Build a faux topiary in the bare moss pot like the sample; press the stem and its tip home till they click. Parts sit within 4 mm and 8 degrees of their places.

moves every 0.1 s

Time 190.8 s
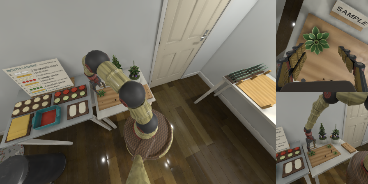C560 R397720386501600500565499576084e455577336

R486517492
R493510496
R498505498
R501502499
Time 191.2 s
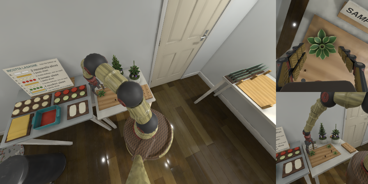C560 R394725385500600500564500577084e451581336

hold
hold
hold
Re502508498
hold
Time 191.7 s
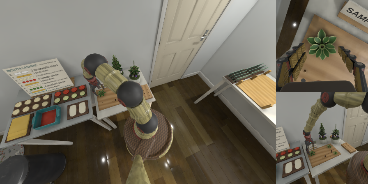C560 R394725385500600500564500577084e451582336

hold
R501502500
R501506501500499501500
R501510501
